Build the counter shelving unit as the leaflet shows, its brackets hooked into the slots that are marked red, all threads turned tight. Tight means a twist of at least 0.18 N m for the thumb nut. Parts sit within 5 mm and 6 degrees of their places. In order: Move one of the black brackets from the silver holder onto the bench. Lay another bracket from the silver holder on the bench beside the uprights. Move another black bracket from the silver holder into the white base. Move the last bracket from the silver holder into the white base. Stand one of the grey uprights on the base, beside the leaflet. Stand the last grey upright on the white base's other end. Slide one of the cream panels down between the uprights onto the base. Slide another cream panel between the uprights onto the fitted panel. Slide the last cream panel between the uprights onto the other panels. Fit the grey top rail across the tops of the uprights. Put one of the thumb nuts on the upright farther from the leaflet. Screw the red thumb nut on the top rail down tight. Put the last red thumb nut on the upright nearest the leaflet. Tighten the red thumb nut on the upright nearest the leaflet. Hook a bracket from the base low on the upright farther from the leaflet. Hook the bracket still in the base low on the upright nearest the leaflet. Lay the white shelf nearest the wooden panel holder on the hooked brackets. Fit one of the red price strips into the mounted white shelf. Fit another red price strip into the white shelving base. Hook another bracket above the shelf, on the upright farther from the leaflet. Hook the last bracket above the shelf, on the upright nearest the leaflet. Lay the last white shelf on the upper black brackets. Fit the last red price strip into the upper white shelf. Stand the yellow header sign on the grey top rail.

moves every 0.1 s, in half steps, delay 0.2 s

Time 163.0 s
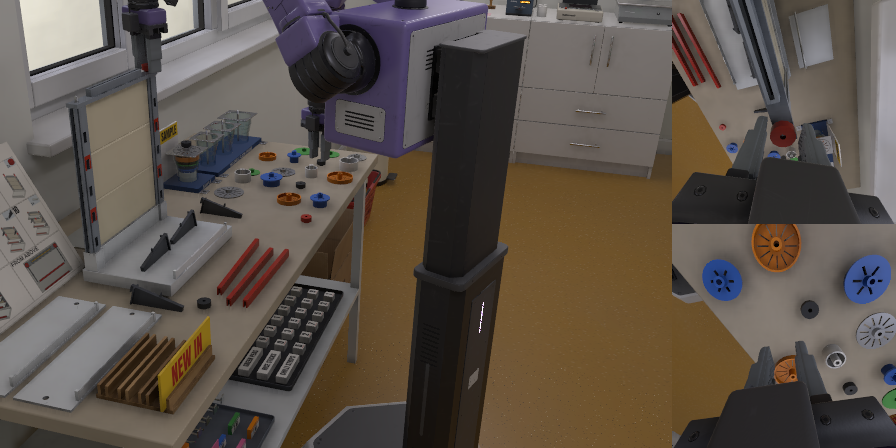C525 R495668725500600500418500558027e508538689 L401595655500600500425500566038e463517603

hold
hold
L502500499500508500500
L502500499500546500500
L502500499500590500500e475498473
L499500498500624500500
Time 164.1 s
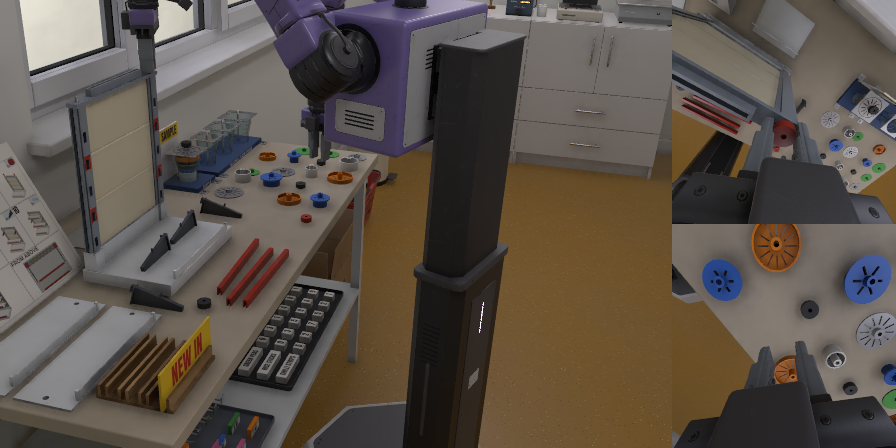C525 R495668725500600500418500558027e507538689 L401595655500600500500500600025e457518596

L500498500500638500500
L500498500502636499500
L500498500502636499500
L502498499503638501500
L502498499503638501500e465528468
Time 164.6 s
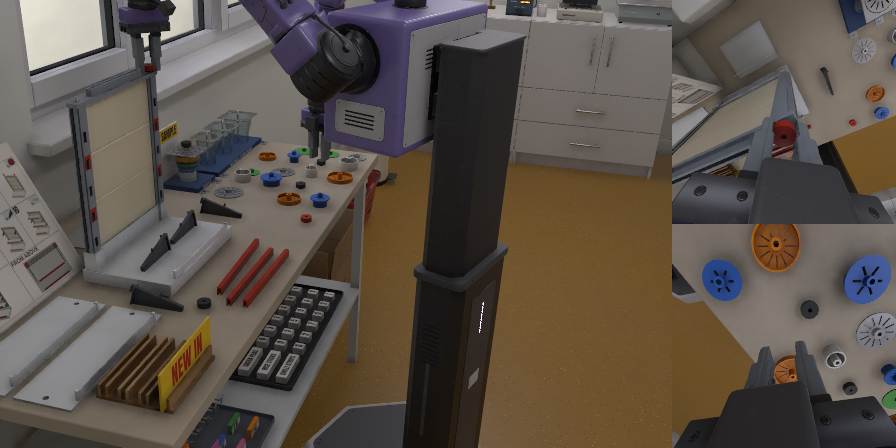C525 R495668725500600500418500558027e507538689 L401595655500600499587500550025e449521588

L502498499503638501500
L500498500500638500500
L500498500500632500500
L501498502500606500500
L502498499500578500500e482522485
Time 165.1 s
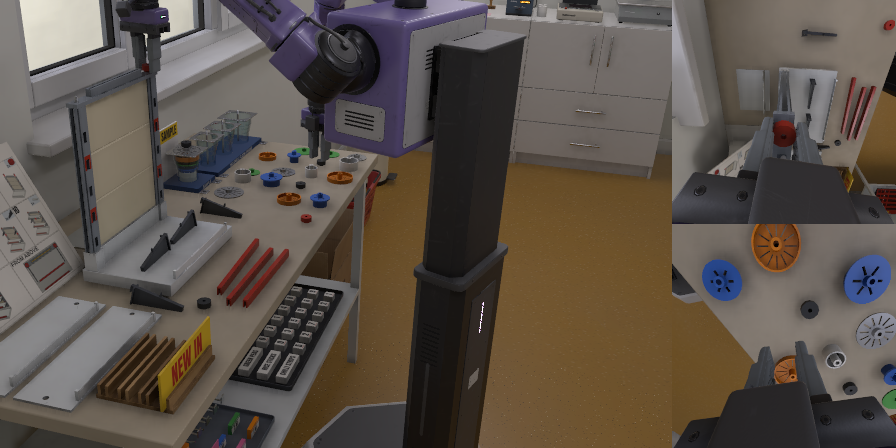C525 R495668725500600500418500558027e508538689 L401595654500600500587500450025e442527582

L502498499502556499500
L502498499502548499500
L502498499500546500500
L503498501500550500500
L503498501500576500500
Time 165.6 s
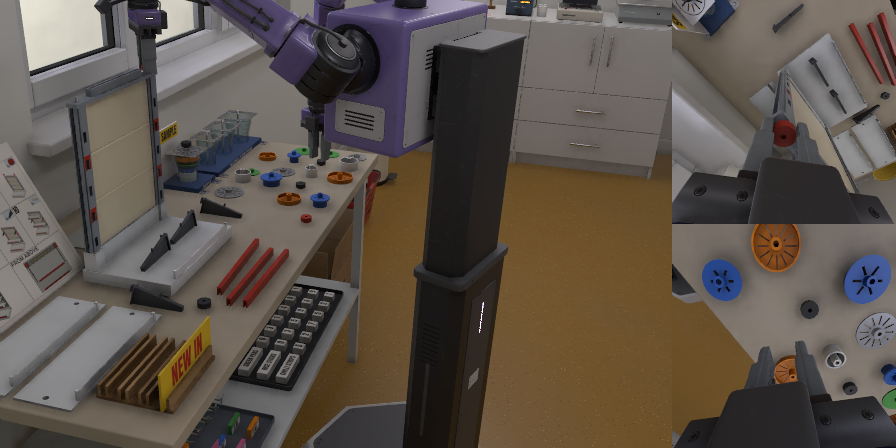C525 R495668725500600500418500558027e507538689 L401595655500600500542500409025e438532579

L502498499502606499500
L500498500502628499500e477536485
L500498500502630499500
L500498500500608500500
L502498499500578500500
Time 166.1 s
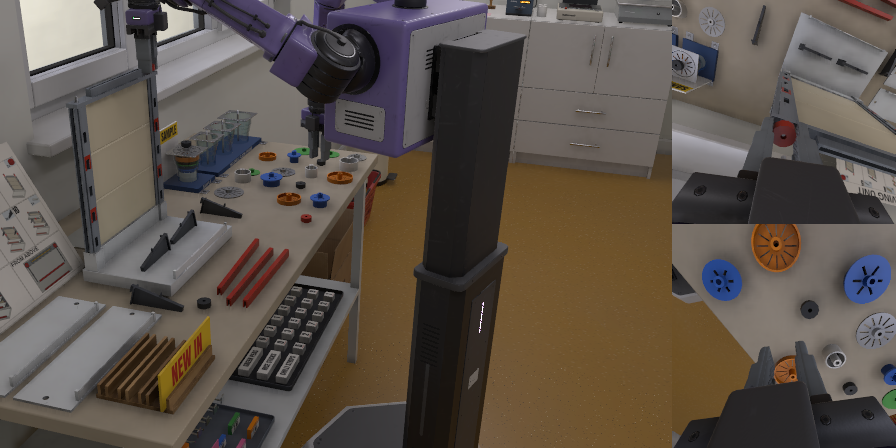C525 R495668725500600500418500558027e507538689 L401595655500600500479500402025e435536578

L502498499500544500500
hold
hold
hold
hold
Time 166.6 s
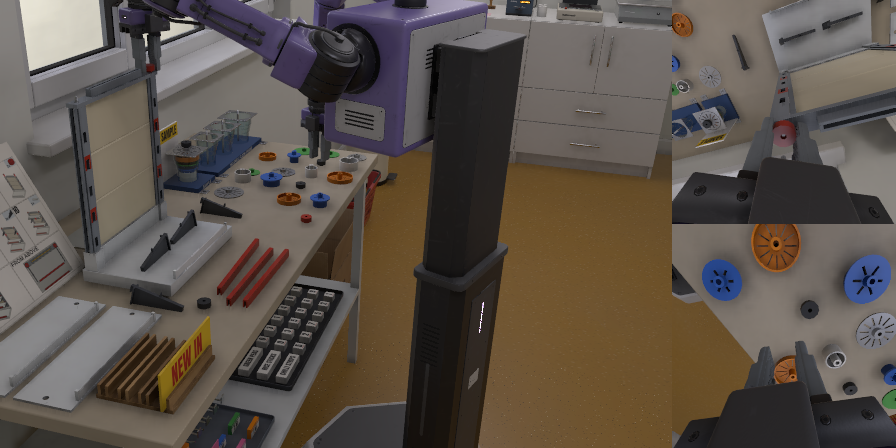C525 R495668725500600500418500558027e507538689 L401595655500600500431500428025e432540577

hold
hold
L502496499
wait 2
L502494499500548500500
L502494499500590500500e489528493
L502496499500602500500
L501498497502586499500
L501498497502566499500
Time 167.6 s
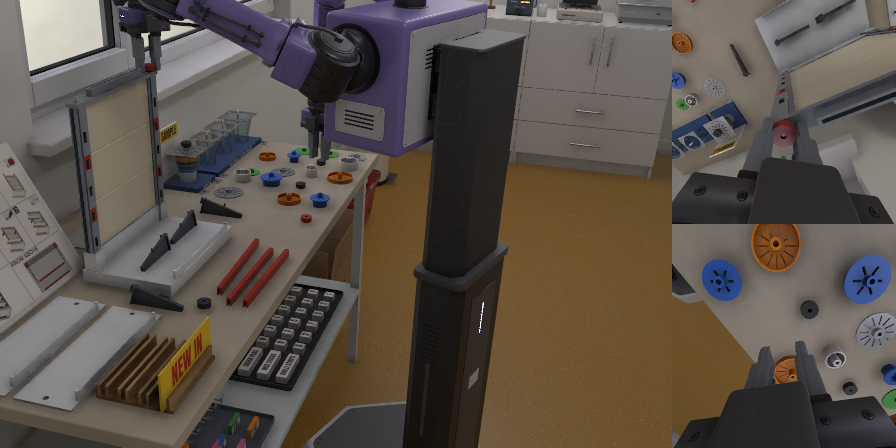C525 R495668725500600500418500558027e507538689 L401595655500600500416500446025e432542576

L502498499500552500500
L502496499500534500500
hold
hold
hold
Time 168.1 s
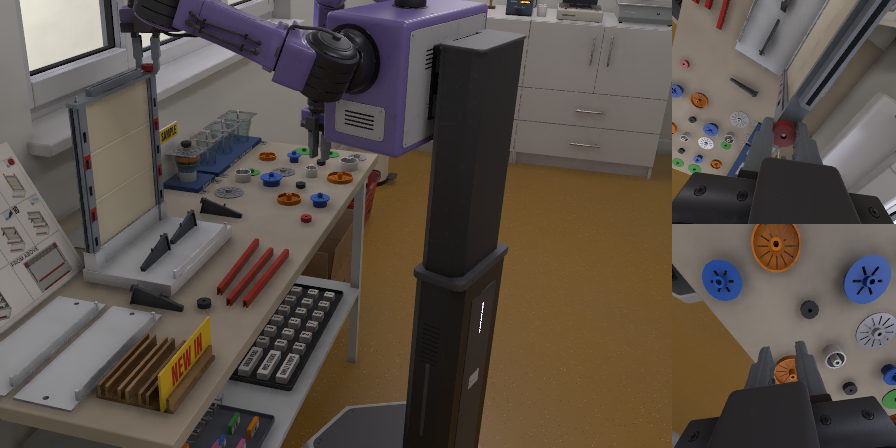C525 R495668725500600500418500558027e507538689 L401595655500600500400500494025e430546576

hold
L503496501500488500513
L503496501500470500500
L502498499500434500500
L500500500500400500500e509478501
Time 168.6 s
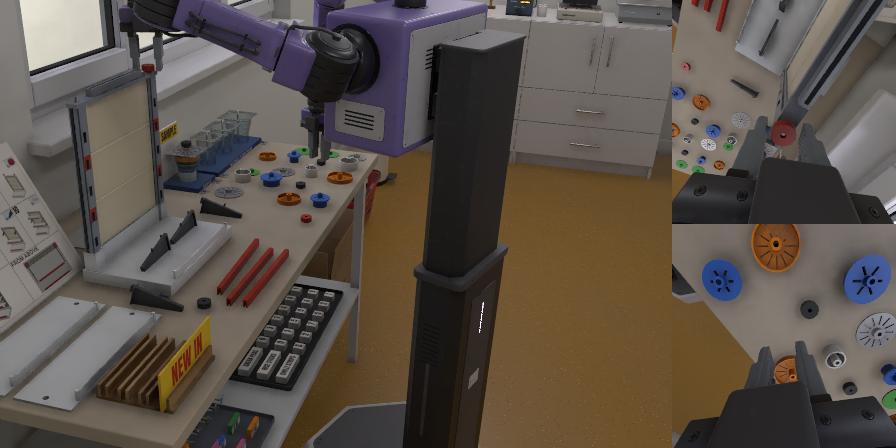C525 R495668725500600500418500558027e507538689 L401594655500600500400500492038e430546576

L500502500500374500500
L500502500500366500500
L500500500500364500500
L500498500500364500500e518466508
L500498500498364501500
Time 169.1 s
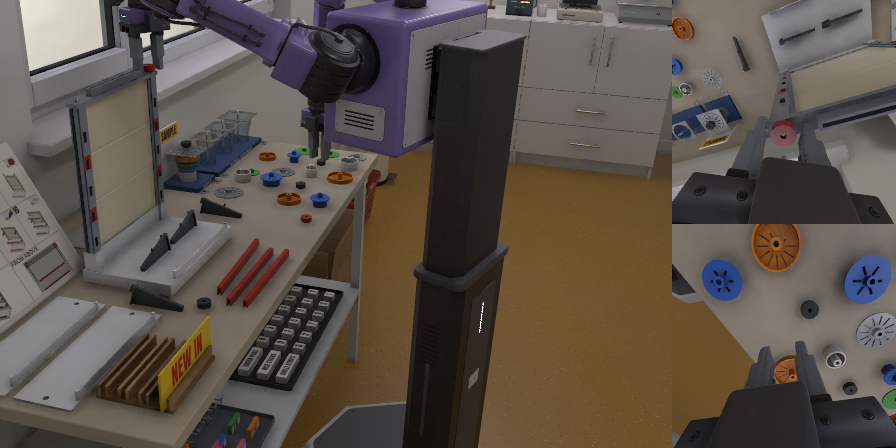C525 R495668725500600500418500558027e507538689 L401595655500600500437500423038e432541576

L500500500497364499500
L500500500499362498500
L500498500500362500500e524466513
L500498500500362500500
L502498499500364500500
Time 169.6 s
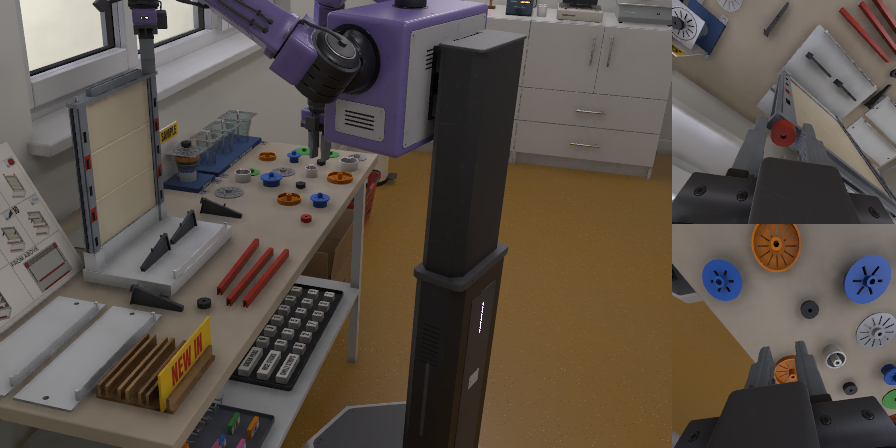C525 R495668725500600500418500558027e507538689 L401595655500600500535500406038e437533579

L502500499500364500500
L500500500500364500500
L500500500500364500500e531474525
L500498500499364498500
L499498498499364498500
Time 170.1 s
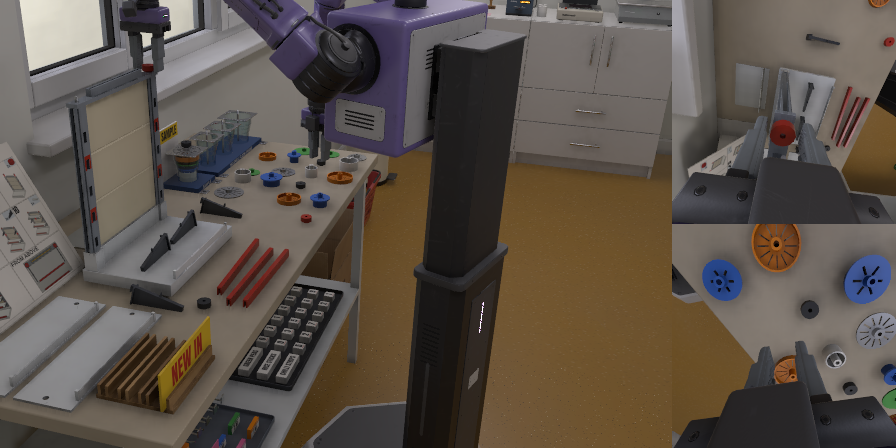C525 R495668725500600500418500558027e507538689 L401595655500600500598500482038e443525583

L500500500499364498500
L500500500500364500500
L500500500500364500500e533482531
L500498500500364500500
L500500500499364498500
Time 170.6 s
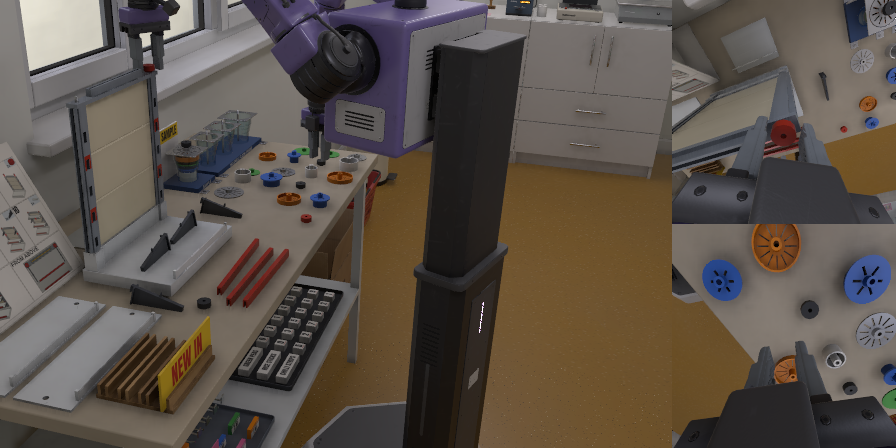C525 R495668725500600500418500558027e508538689 L401595655500600500566500575038e451520590

L500500500499364498500
L500500500500362500500
L500498500498362501500
L500498500498370501500
L500498500500410500500
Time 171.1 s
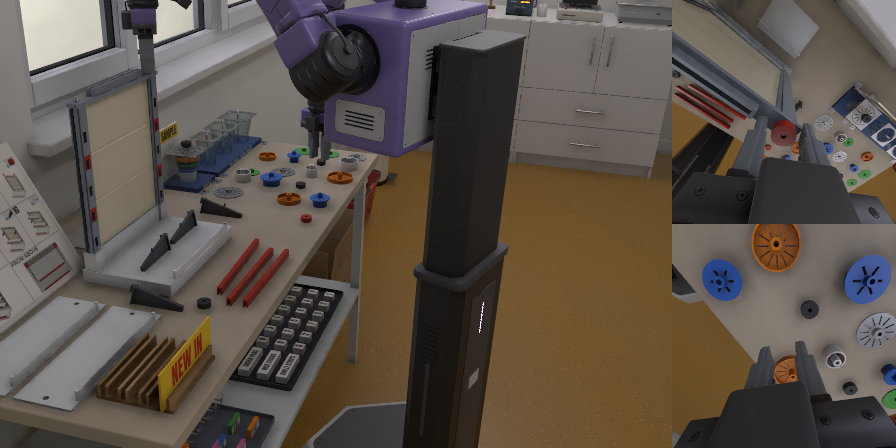C525 R495668725500600500418500558027e507538689 L401595655500600500468500595038e458517598

L500500500
L499500498500486500500
hold
hold
L503500501500502500462
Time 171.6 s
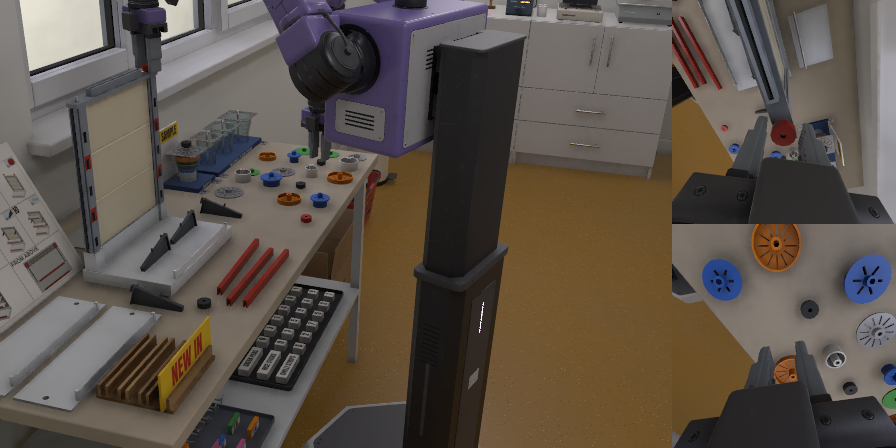C525 R495668725500600500418500558027e507538689 L401594655500600500426500567038e463517602

hold
L500500500
L500500500
L500500500500504500500
L500500500500520500500
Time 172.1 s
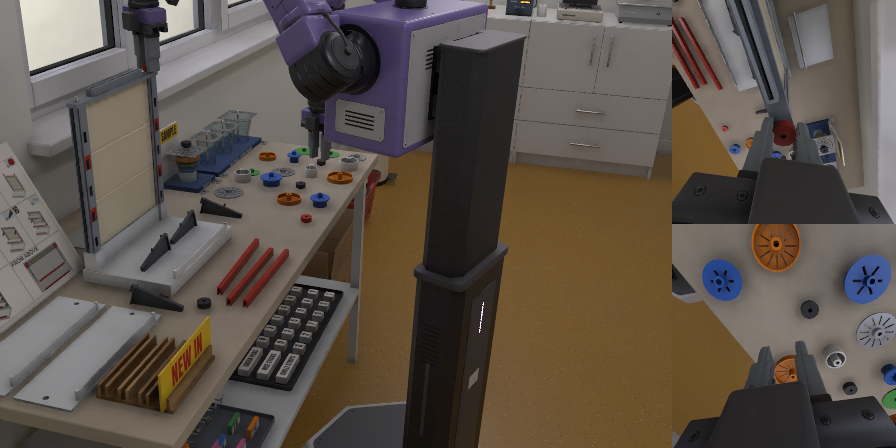C525 R495668725500600500418500558027e507538689 L401595655500600500427500568025e463517602

L500500500500542500500
L500500500500556500500e482500479
L500500500500562500500
L500500500500562500500
L500500500500562500500
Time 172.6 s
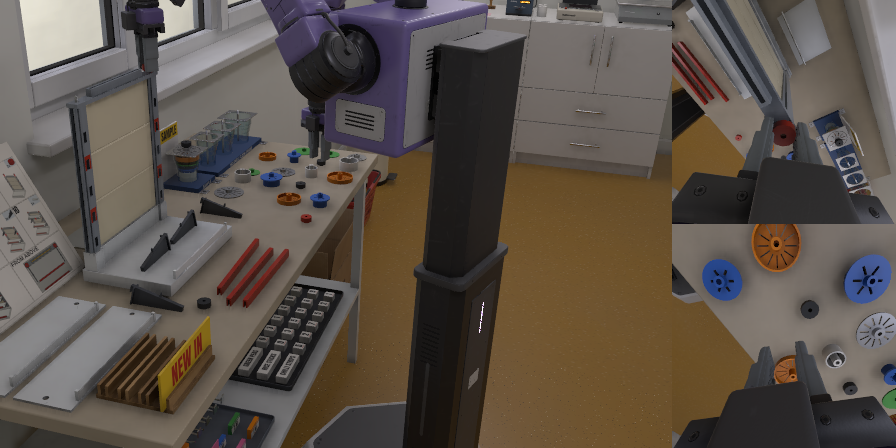C525 R495668725500600500418500558027e508538689 L401595655500600500445500584025e462517601

L500500500500562500500
L500500500500560500500
L500500500502550499500
L500500500502536499500
L502500499500526500500
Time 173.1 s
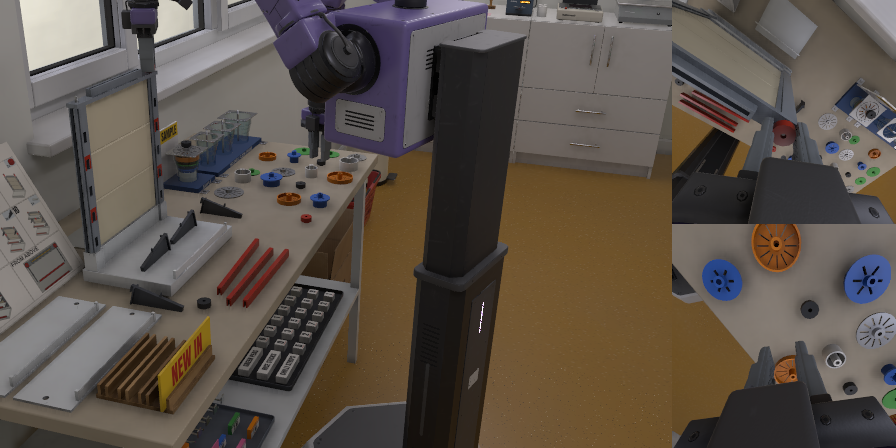C525 R495668725500600500418500558027e508538689 L401595655500600500489500599025e458518597

L502500499500520500500
L502500499500520500500
L500500500500522500500
L500500500500536500500
L500500500500548500500
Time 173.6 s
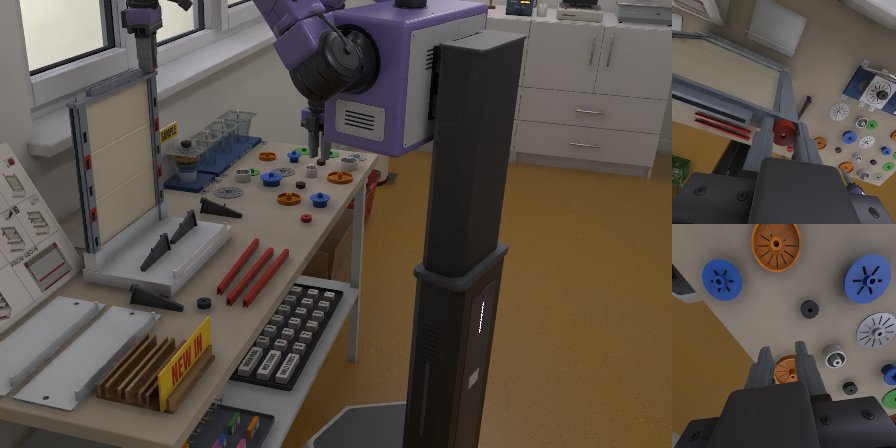C525 R495668725500600500418500558027e508538689 L401595655500600500509500600025e456518595

L500500500500558500500
L500500500500562500500
L500500500502564499500
L500500500500564500500
L502500499500562500500
